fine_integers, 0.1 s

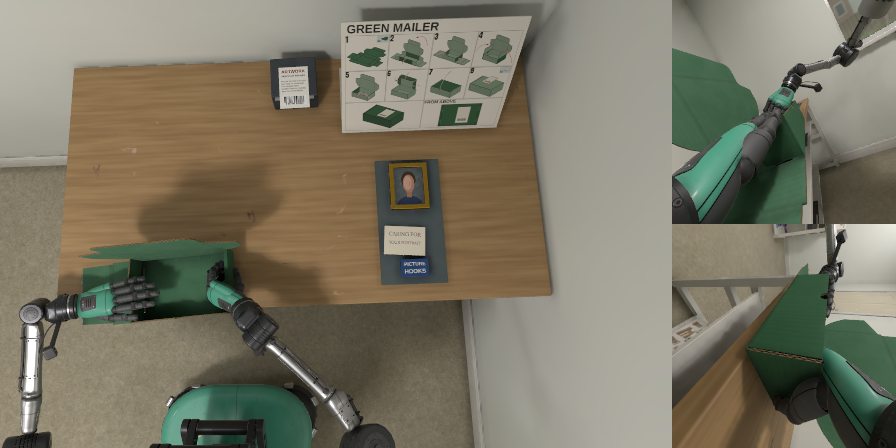R 603 -91 824, 76 1 -65, -1 100 -1, 8, tips 14 34 124, 21 56 123, 4 57 124, -12 57 121, -28 58 109. L 514 136 801, -4 -63 -78, -24 76 -60, 28, tips 51 -105 74, 27 -144 97, 4 -153 102, -17 -145 98, -39 -122 86. Base. Camera 526 -355 1928, 18 0 -98, 0 -100 0
60256,-9108,82434,-186,22838,-1,762,1378,3378,12384,2100,5601,12309,401,5678,12425,-1237,5722,12124,-2769,5792,10904,51442,13605,80140,3272,-28400,9968,2796,5062,-10536,7403,2663,-14362,9704,384,-15301,10221,-1735,-14461,9768,-3912,-12232,8555,0,0,0

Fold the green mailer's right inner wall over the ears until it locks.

61111,-9266,82036,-444,23359,243,1025,1578,3278,12384,2100,5901,12309,401,5978,12425,-1237,6022,12124,-2769,6092,10903,51703,13530,79310,3365,-28318,9752,2935,4962,-10436,7703,2667,-14359,9709,388,-15281,10232,-1739,-14472,9755,-4080,-12137,8661,2,-2,-2
